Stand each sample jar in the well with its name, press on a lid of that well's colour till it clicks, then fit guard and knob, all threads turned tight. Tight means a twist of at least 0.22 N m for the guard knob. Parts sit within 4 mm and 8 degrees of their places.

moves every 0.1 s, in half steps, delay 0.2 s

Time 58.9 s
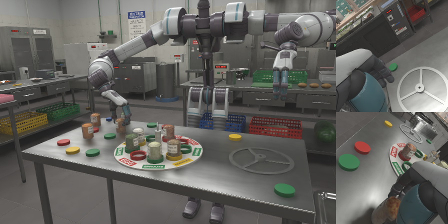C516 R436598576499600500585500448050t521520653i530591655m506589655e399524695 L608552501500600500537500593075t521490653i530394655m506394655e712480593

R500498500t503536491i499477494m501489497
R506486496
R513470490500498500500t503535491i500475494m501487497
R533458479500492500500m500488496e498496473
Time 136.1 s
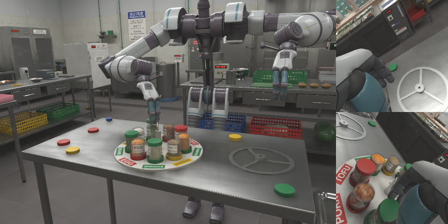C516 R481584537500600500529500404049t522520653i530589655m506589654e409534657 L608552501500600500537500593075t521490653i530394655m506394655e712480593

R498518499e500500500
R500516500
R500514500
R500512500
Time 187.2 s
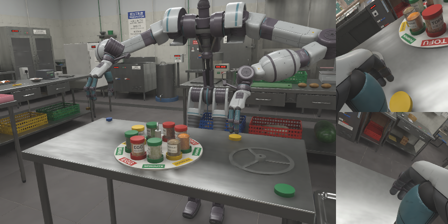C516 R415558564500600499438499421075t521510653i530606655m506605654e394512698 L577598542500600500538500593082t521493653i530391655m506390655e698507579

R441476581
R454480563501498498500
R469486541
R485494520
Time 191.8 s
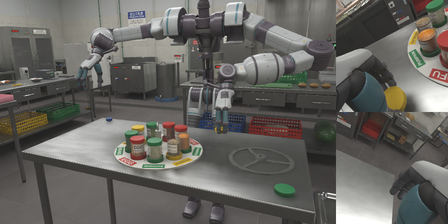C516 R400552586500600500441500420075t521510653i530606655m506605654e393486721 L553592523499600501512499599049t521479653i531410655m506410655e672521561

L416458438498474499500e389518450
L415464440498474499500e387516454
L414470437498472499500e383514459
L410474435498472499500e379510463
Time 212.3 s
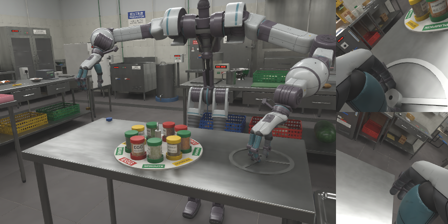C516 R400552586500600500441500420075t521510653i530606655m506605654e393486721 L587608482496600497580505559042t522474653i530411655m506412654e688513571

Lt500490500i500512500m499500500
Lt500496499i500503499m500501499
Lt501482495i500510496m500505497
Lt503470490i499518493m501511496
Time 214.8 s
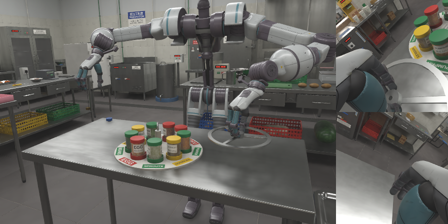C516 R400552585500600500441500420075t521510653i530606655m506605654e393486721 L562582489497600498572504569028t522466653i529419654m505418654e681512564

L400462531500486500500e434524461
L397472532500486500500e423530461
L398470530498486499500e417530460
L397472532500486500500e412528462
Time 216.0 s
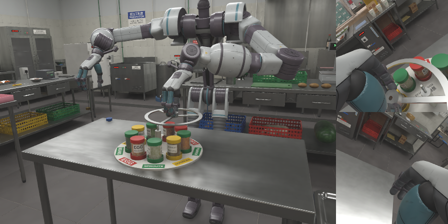C516 R400552585500600500441500420075t521510653i530606655m506605654e393486721 L498569509498600497546503589028t522466653i529419654m505418654e624528544

L465522511500496500500e462514503
L487516505499498502500e485510504
hold
hold
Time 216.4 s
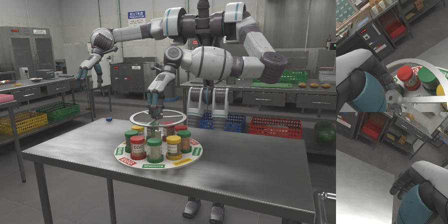C516 R399552586500600500441500420075t521510653i530606655m506605654e393486721 L486573512499600497541503591028t522466653i529419654m505418654e614531545

L502498501500500500500
Lt502467488
hold
L500498500
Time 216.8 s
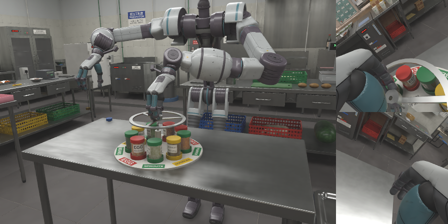C516 R400552586500600500441500420075t521510653i530606655m506605654e393486721 L487573512498600496541504591028t522466653i529419654m505418654e615531545

L500502500
L499506502
L499510502
L500510500
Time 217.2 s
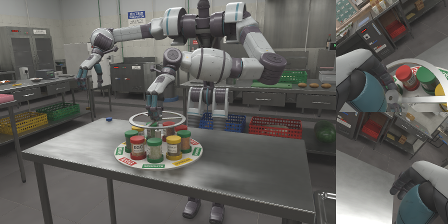C516 R400552585500600500441500420075t521510653i530606655m506605654e393486721 L486573512498600497541504591028t522466653i529419654m505418654e615532545

L500512500
L500512500
L500510500
L500506500
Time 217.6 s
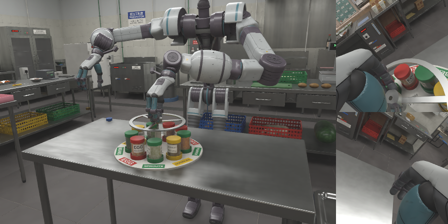C516 R400552585500600500441500420075t521510653i530606655m506605654e393486721 L486576512498600496541504591028t522466653i529419654m505418654e615533546

hold
Lt501467488m501514495
hold
hold
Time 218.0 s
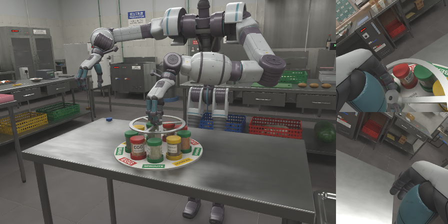C516 R400552585500600500441500420075t521510653i530606655m506605654e393486721 L486578512499600497541504591028t522466653i529419654m505418654e615534546

L500506500
L500516500
L499524502
L500524500
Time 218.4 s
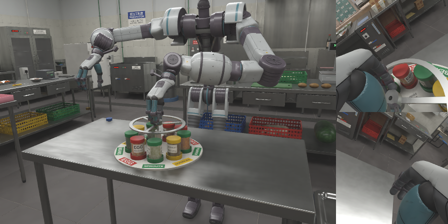C516 R400552586500600500441500420075t521510653i530606655m506605654e393486721 L486579512498600497541504591028t521466653i529419654m505417655e615535547

L500520500e501504503
L502516501e502502501
L502508501e502500501
L501506503
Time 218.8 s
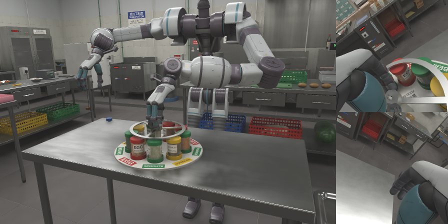C516 R400552585500600500441500420075t521510653i530606655m506605654e393486721 L486584512498600497541504591028t521466653i529419654m505417655e615536547

hold
hold
L500504500
hold
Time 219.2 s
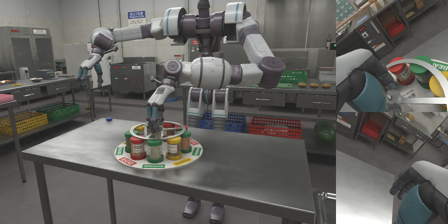C516 R400552586500600500441500420075t521510653i530606655m506605654e393486721 L486585512498600496541504591028t521467653i529419654m505418654e615536548

R500498500t500503500i500498500m500498500 Lt501475492i500517495m501511496
R501492507500504500500i500499500m499500500 Lt500491498i500506499m501504499
R502490516500508500500t500511500i500494500m500497500 Lt500501500i500499500m500499500
R504506530500516500500t500502500i500499500m500499500
R508530543500522500500t500503500i500498500 Li500499500m500499500
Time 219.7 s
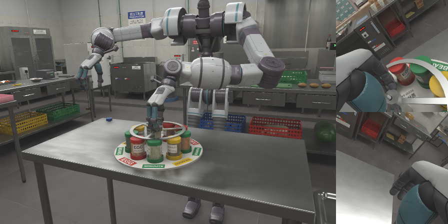C516 R400551587500600500438500421070t521514653i530604655m506604654e393484722 L486585512498600496541504591030t521468653i530419655m505417655e615536548

R511554555500528500500t500498500m500498500 L500502500t500500499i500499500m500499500
R512568564500532500500i500499500 L500500500t500502500i500497500m500497500
R512576568500534500500 L500496500t500506500i499493500m500493500
R513576571502534501500 L500488500t500510501i500489500m501489500
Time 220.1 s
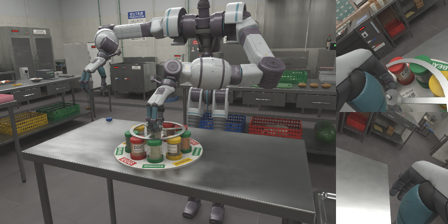C516 R402561598500600499424500435066t521516653i530602655m506602654e394479726 L486585512498600496541504591034t521469652i530416655m505415655e615536548

R514576569502534501500 L501476498t500511501i500489500m501489500
R512576568500534500500 L504466500t500510500i500490500m501490500
R514578569501534498500 L518456499t500510500i500490500m500491500
R514576569503534499500 L536450496501500498500t500509500i500491500m500492500
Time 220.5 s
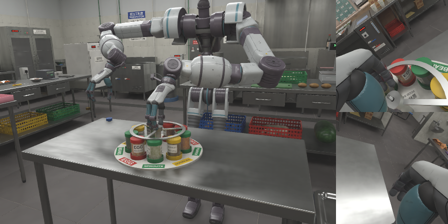C516 R405577613500600499410499456066t521515653i530601655m506602654e394478727 L487581512498600496541504591058t521481653i530403655m506402655e615535547

R513574562502532501500 L564458493e560472493
R510568552502526501500 L588470492e585474499
R507556535502518501500 L606478491503498499500e602478506
R505540519502510501500 L611480491e603476514
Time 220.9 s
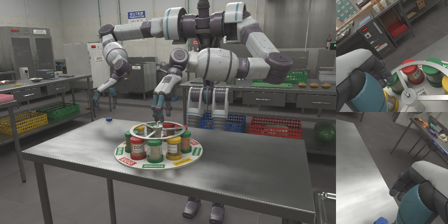C516 R407592626500600499403500477066t521515653i530601655m506602654e395483727 L499572511499600496541504591074t521489653i530395655m506394655e627530546

R504520506 L609478490e605472519
L609478490e603468522
L609482490503498499500e602466526
R500500500 L609480490e600462530
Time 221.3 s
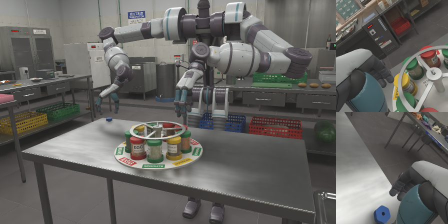C516 R408598629500600500402500481066t521515653i530601655m506602654e395487727 L522568509499600497540503591075t521489653i530395655m506394655e649525550

L609478490e600458536
L609480490e597456542
L609478490503498499500e594452545
L609480490e592448548
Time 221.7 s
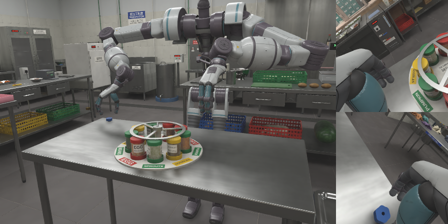C516 R408598629500600500402500481066t521515653i530601655m506602654e395487727 L545564507499600497540503592075t521489653i530395655m506394655e670516557

L609480490
L609480490
L609478490
L609480490503498499500
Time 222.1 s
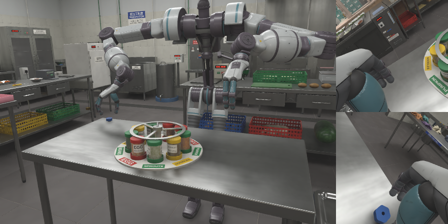C516 R408598629500600500402500481066t521515653i530601655m506602654e395487727 L568559505499600498539502592075t521489653i530395655m506394655e689505569

L609480490
L607478489
L604480490
L595482493502498501500
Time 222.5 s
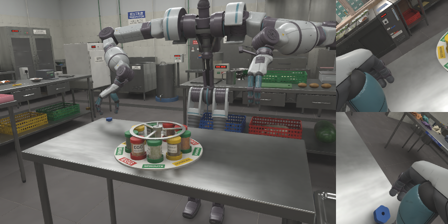C516 R408598629500600500402500481066t521515653i530601655m506602654e395487727 L591555503500600499538501592075t521489653i530395655m506394655e704492582

L572486494
L548490494
L523496497501500498500
hold
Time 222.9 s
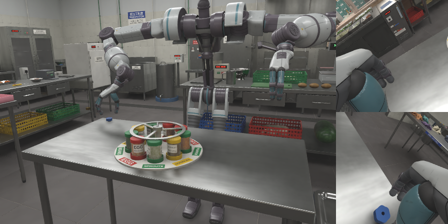C516 R408598629500600500402500481066t521515653i530601655m506602654e395487727 L607552502499600500538500593075t521489653i530395655m506394655e712482593

L500502500
hold
R500502500t500502500i500498500m500498500 L500500500
R502510496t500505500i500495500m500495500
R502522494t500508500i500492500m500492500
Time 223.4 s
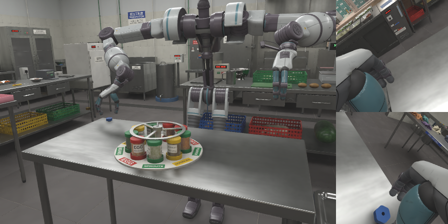C516 R408598629500600500402500481066t521515653i530601655m506602654e395487727 L608552501500600500538500593075t521489653i530395655m506394655e712481593

R503532493t500504500i500495500m500495500
R502536494t500503500i500495500m500495500
R501534498t500503500i500495500m500496500
R502532501i500496500m500496500e501520492
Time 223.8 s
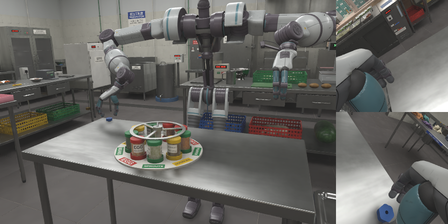C516 R408603627500600500402500481053t521522653i530595655m506594654e395493725 L608552501500600500538500593075t521489653i530395655m506394655e712481593

R502524501t500503500
R501514498t500505499i500496499m500498499
R500508500t500500501i500499500m500499500
Rt500501500i500499500
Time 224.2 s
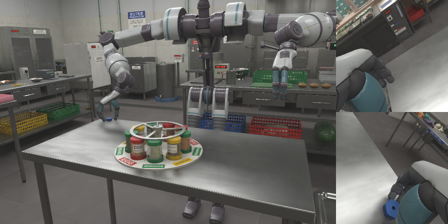C516 R408608627500600500402500481046t521524653i530590655m506590654e396496724 L608551501500600500538500593075t521489653i530395655m506394655e712481593

Rt501506500i500497500m500498500
Rt501511498i500494499m500497499
Rt501513498i500492499m500496499
R499504502t502522495i500486497m500492498
